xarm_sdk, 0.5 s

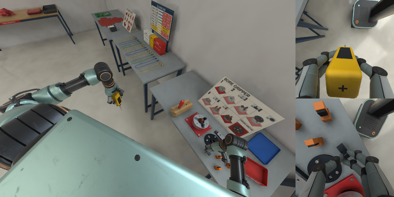R 377 -323 52, -7 5 -100, -40 91 8, 0, tips 0 -8 145, 12 13 147, -12 1 143. L 352 373 280, 0 0 -100, -100 0 0, 36, tips 0 26 145, 12 -27 146, -12 -27 146. Base. Camera 116 31 830, 50 24 -83, 43 -90 0
right.set_servo_cartesian([377.4, -323.1, 52.1, 175.7, -2.5, -156.3])
right.set_gripper_position(0)
right.move_thumb(0.0, -8.0, 144.6)
right.move_index(11.5, 12.9, 147.0)
right.move_middle(-11.5, 1.0, 143.4)
left.set_servo_cartesian([352.1, 372.6, 280.2, -180.0, -0.3, -90.3])
left.set_gripper_position(241)
left.move_thumb(0.0, 26.0, 144.9)
left.move_index(11.5, -26.7, 146.5)
left.move_middle(-11.5, -27.0, 146.3)
base.move(0.0, 0.0, 0.0)

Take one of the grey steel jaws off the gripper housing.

right.set_servo_cartesian([373.4, -325.7, 32.6, 175.7, -2.6, -156.9])
right.set_gripper_position(2)
right.move_thumb(0.0, 3.5, 139.0)
right.move_index(11.5, -1.2, 141.1)
right.move_middle(-11.5, -1.5, 142.1)
left.set_servo_cartesian([353.0, 373.1, 280.7, -180.0, -0.3, -90.2])
left.set_gripper_position(139)
left.move_thumb(0.0, 1.2, 135.6)
left.move_index(11.5, -5.8, 140.4)
left.move_middle(-11.5, -7.0, 140.4)
